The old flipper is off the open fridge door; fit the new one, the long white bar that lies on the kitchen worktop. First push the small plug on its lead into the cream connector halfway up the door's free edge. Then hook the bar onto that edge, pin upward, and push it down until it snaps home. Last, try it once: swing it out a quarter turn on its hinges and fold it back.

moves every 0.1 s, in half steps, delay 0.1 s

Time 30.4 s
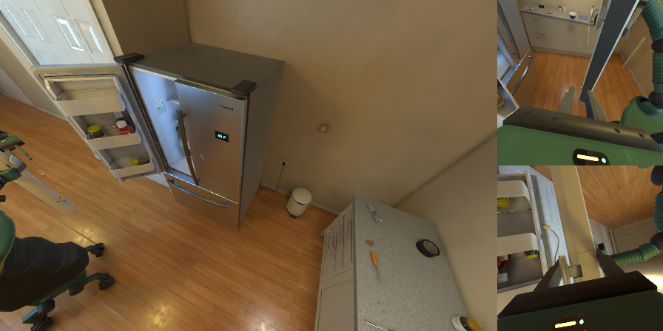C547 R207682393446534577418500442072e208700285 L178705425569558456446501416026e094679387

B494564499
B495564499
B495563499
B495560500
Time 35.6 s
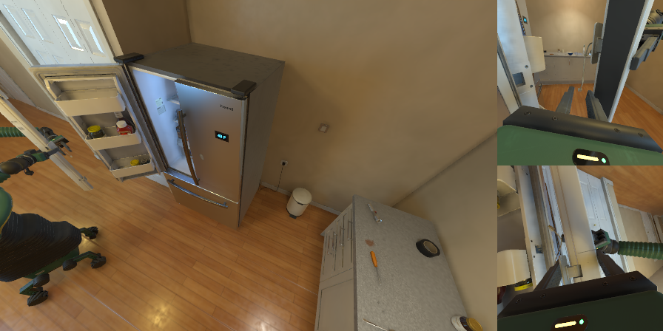C547 R182713455478534591403500476072e169702321 L189733467580523445441517421029e074700457

L525504479504500500500
L518502483
L514500488
L507498492500500500500
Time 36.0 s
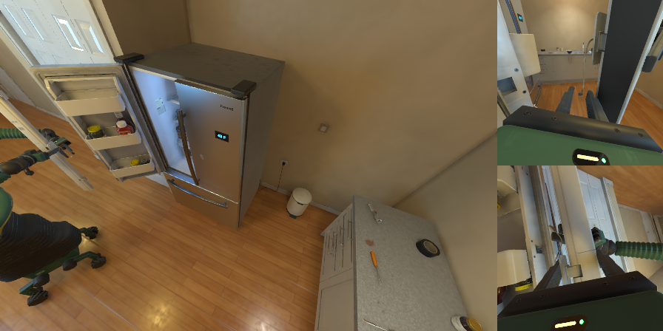C547 R182713455478534591403500476072e169702321 L194734464580524445440519422029e076701457

hold
L496496498
L496496498
hold
hold
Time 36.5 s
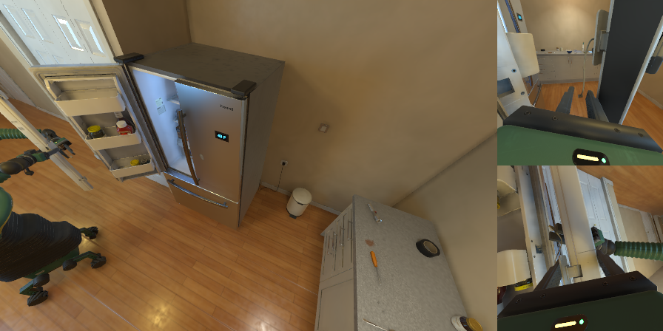C547 R182713455478534591403500476072e169702321 L195734463580524445440519422029e077701457

hold
L495496499
hold
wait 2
L496496498500500500471
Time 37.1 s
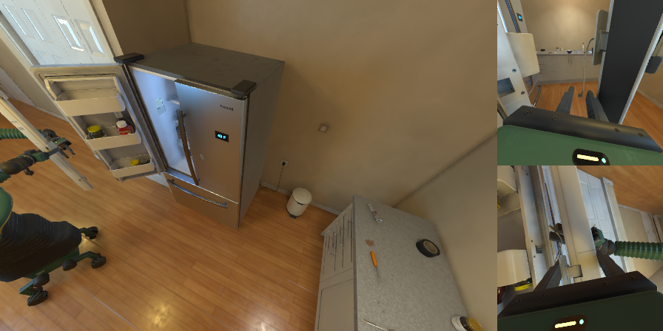C547 R182713455478534591403500476072e169702321 L195734463580524445440519422029e077701457

hold
hold
hold
hold
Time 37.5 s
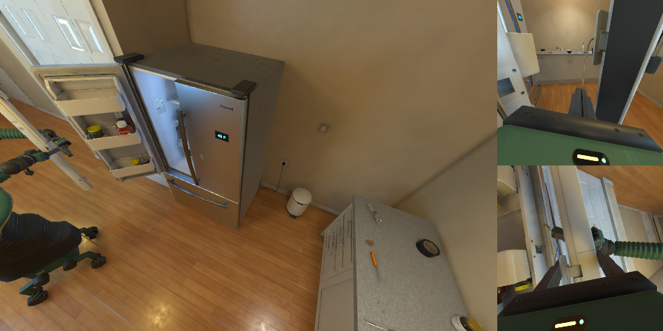C547 R182713455478534591403500476072e169702321 L195734463580524445440519422000e077701457

hold
hold
hold
hold
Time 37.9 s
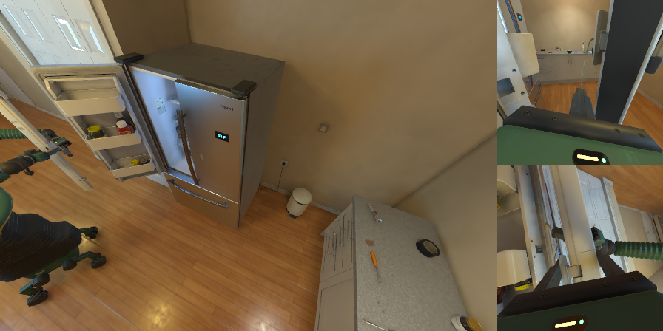C547 R182713455478534591403500476072e169702321 L195734463580524445440519422000e077701457

hold
L496496498500500500528
hold
hold
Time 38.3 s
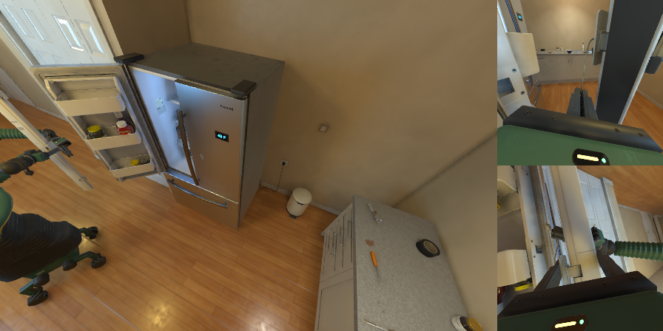C547 R182713455478534591403500476072e169702321 L195734463580524445440518422011e077701457

hold
hold
hold
hold
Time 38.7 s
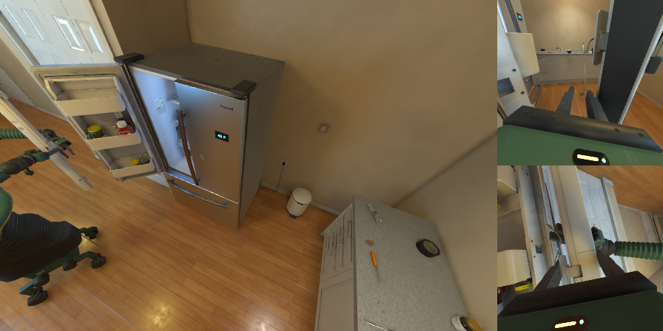C547 R182713455478534591403500476072e169702321 L195734463580524445440518422028e077701456

hold
hold
hold
hold
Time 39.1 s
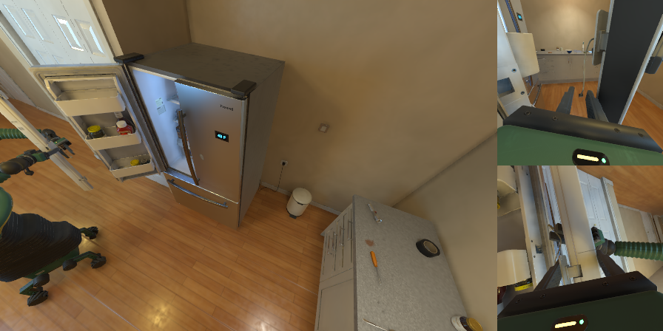C547 R182713455478534591403500476072e169702321 L195734463580524445440518422028e077701456

hold
hold
hold
hold
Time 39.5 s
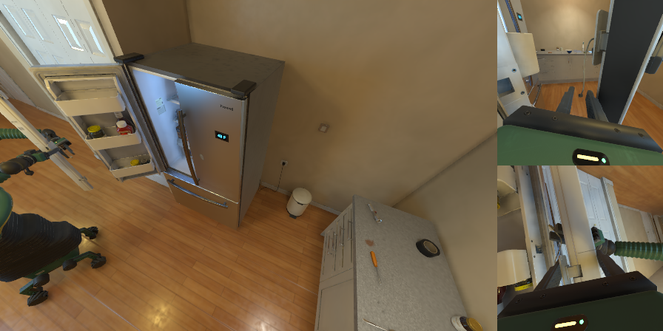C547 R182713455478534591403500476072e169702321 L195734463580524445440518422028e077701456

L498496497488490503494
L497498495475482505500
L496498493472478507500
L497498495473478506500
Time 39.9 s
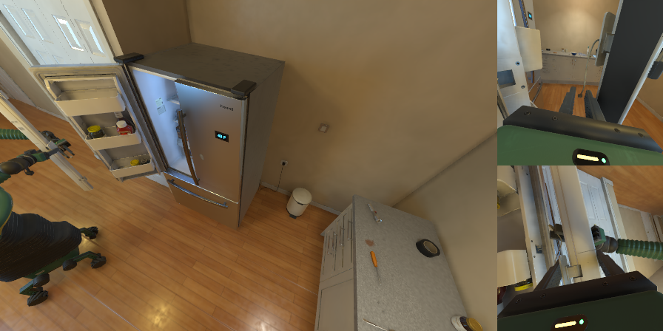C547 R182714455478534591403500476072e169702321 L195734463585520451449505414022e073698455

L495498496483486503500
L496496498
hold
R496494498
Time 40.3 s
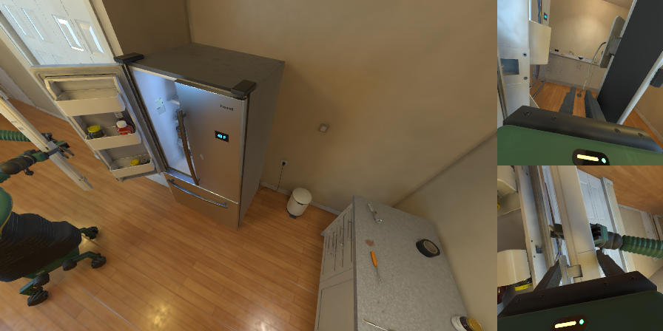C547 R182713455478534591403500476072e169702321 L195734462588517455454497411022e072696454

hold
L496496498500500500478
hold
L496496498
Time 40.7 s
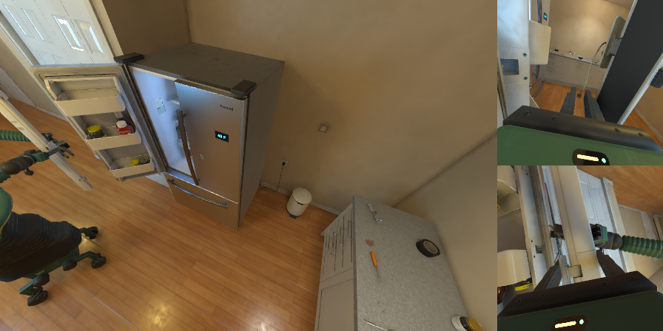C547 R182713455478534591403500476072e169702320 L195734462587517455454497411009e072696454

hold
hold
hold
L495496499500500500510
L494496501500500500508
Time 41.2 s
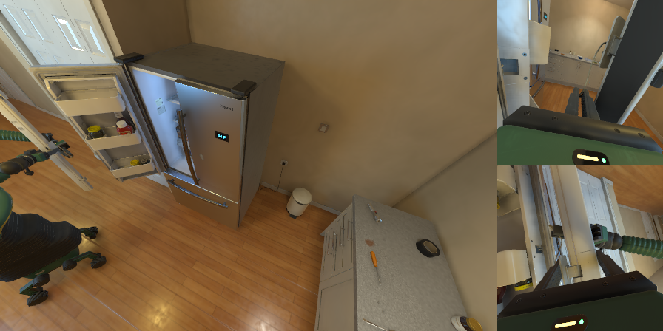C547 R182713455478534591403500476072e169702320 L195734462587517455454497411009e072696454

hold
hold
hold
hold
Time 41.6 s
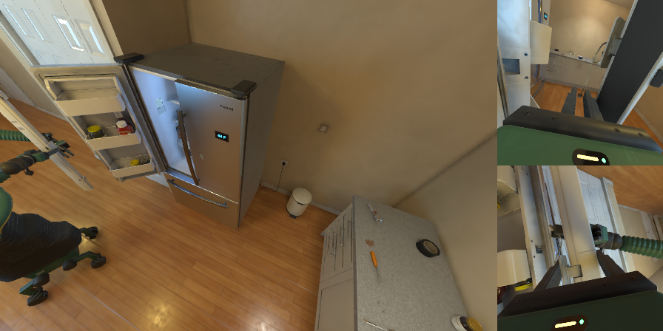C547 R182713455478534591403500476072e169702320 L194734463587517455454497411017e072696454

hold
L495494499
hold
hold
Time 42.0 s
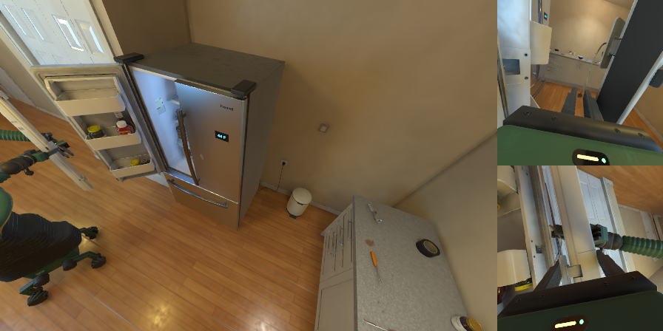C547 R182713455478534591403500476072e169702320 L194734463587517455454497411017e072696454

hold
L496496498500500500483
hold
hold
hold
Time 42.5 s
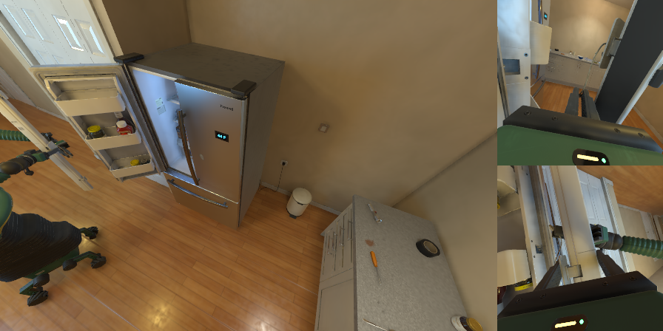C547 R182713455478534591403500476072e169702320 L194734463587517455454497411009e071696454

hold
hold
L498498497500500500510
L498498497500500500506
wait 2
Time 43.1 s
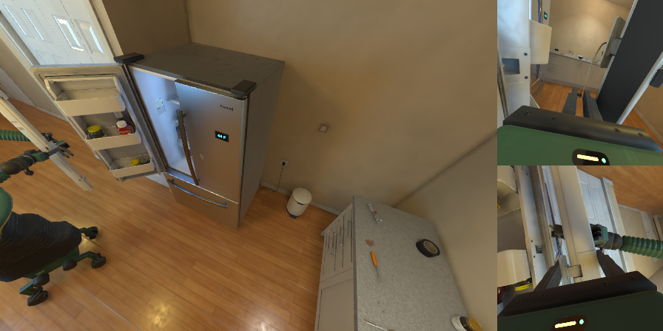C547 R182713455478534591403500476072e169702320 L194734463587518455454497411015e072696454

hold
hold
L497496499502500499485
hold
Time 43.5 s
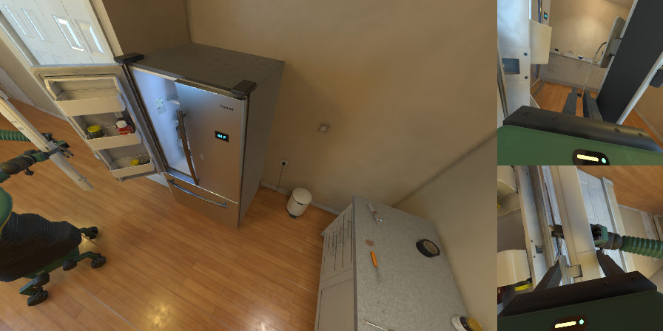C547 R182713455478534591403500476072e169702320 L194734463587518455454497411009e072696454

hold
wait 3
R503498501 L500492507511496507500
R507502505 L501486518521492513500
R509502504 L503484521527492514500
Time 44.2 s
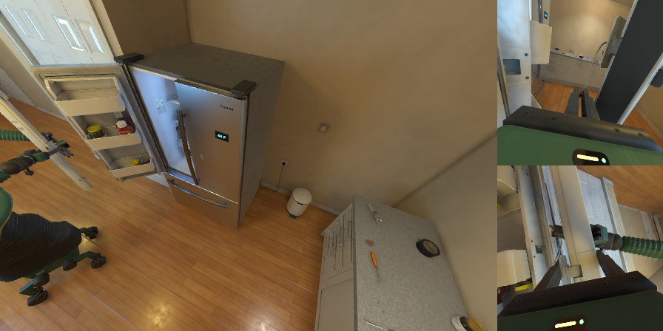C547 R183714456478534591403500476072e170703321 L195734464587523457456501410009e072694451

R511502503 L502486520529492513500
R509504504 L502488520530490512500
R509504504 L504488519532490511500
R510502506 L505488516534492510500
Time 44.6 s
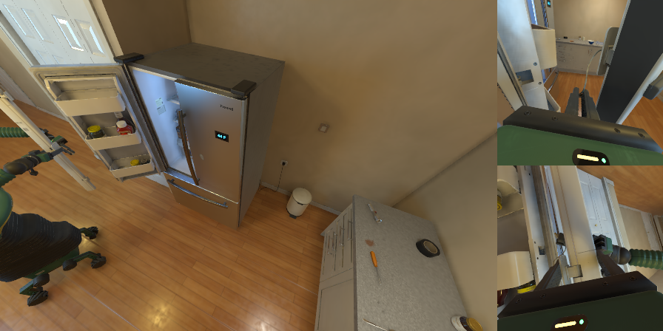C547 R186716457478534591403500476072e171704323 L196732469587537468460514409009e073692446

R510502506 L505490516533494509500
R509502504 L505492516532494507500
R508502507 L505492516533494504500
R507502505 L502494515534494503500
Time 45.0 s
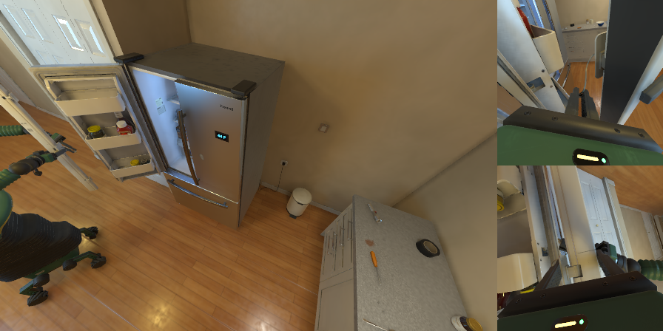C547 R189718459478534591403500476072e173706325 L198731473585550484463535414009e075688439

R507504505 L502494515534494503500
R510502506 L503494512533494502500
R510502506 L504494511534494499500
R510502506 L505496513536496498500
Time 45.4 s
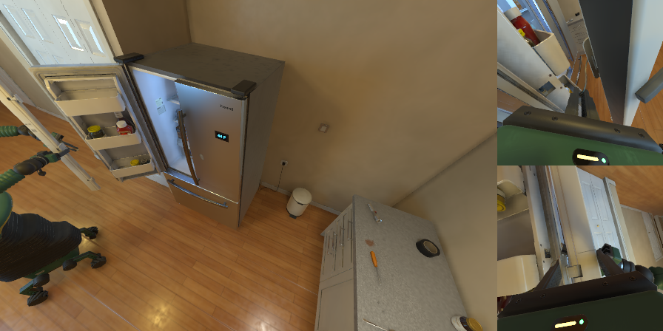C547 R191720460478534591403500476072e174707327 L199730476585553499466553422009e075687435

R508502507 L505496513535496496500
R507502505 L503498512534496494500
R507502505 L503498512535496493500
R507502505 L503498512534498492500
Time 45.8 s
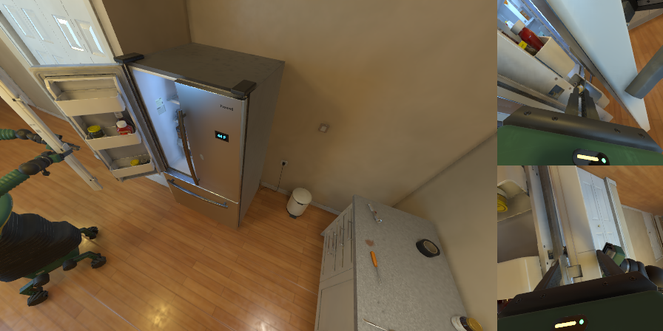C547 R195722462478534591403500476072e176710330 L201731479586548517470574440009e073685432

R508504507 L504500511533498490500
R510504506 L505504513532498488500
R510502506 L504504514532498488500
R507502508 L505500516533498485500
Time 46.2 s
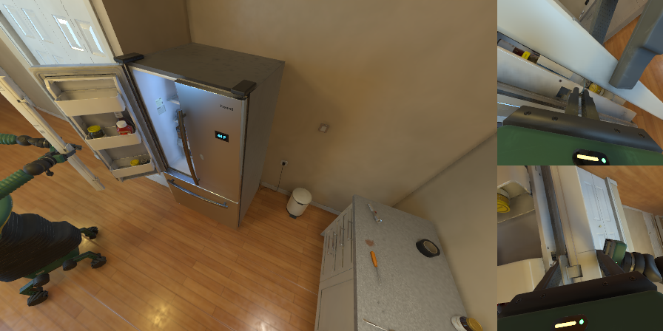C547 R197724464478534591403500476072e178712332 L204732482589536529477589461009e070687439

R507502508 L504498514534500483500
R508502507 L505496513533500481500
R510502506 L507496512532500479500
R510502506 L507498512531502478500
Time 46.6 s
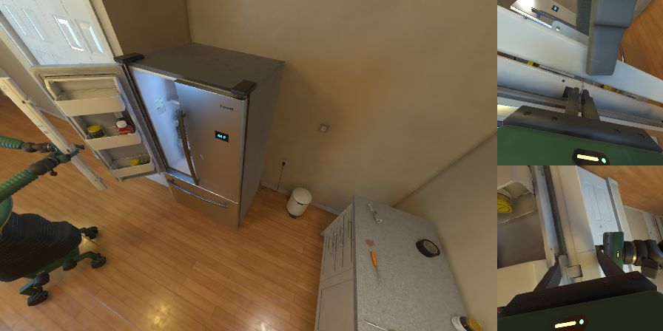C547 R200726465478534591403500476072e178713334 L205732485591520536486597481009e068693451

R509502504 L506500510527502480500
L501500506517502486500
R497496499
hold
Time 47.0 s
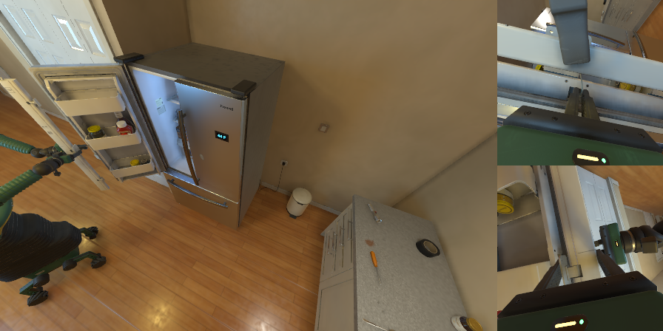C547 R202728467478534591403500476072e179715336 L207733488593501537499600500009e070703462

hold
hold
hold
R497490499501498502500 L513498506505498501500
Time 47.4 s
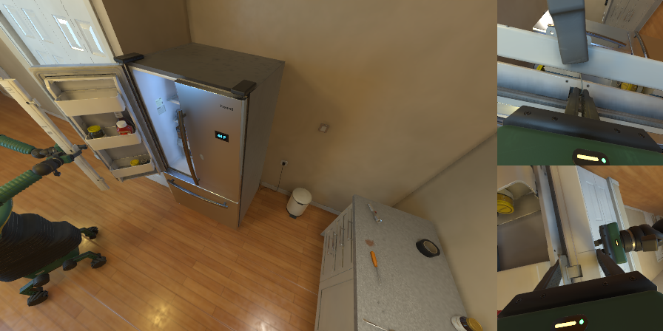C547 R202728467478534591403500476072e180715336 L207733488593500536500600500009e070704463

R498488501 L527498514512498505500
R499488503503496501500 L531498517513500506500
R499488503 L525498515512502505500
R497488502503496501500 L515496514508502502500
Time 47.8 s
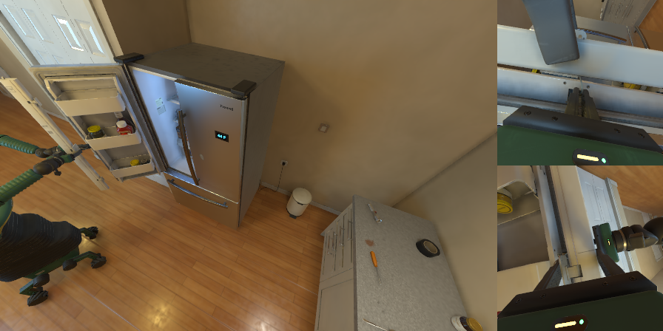C547 R203727468476534591403500474072e180716339 L213733491593500537497600508009e075707463

R496488500 L507494512
R496490500502498499500 L499494510
L497496506
hold
